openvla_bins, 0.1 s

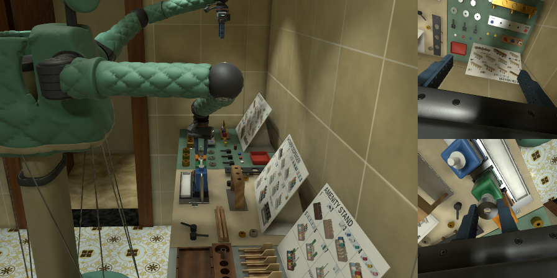R -36 58 1685, -1 93 36, -95 -13 29, 32. L 68 -570 1997, -1 94 35, -4 -35 93, 110. Base. Camera 835, 1 -94 -35

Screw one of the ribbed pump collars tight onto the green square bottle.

128 132 130 128 128 128 51 128 128 128 128 128 128 255 128 128 128
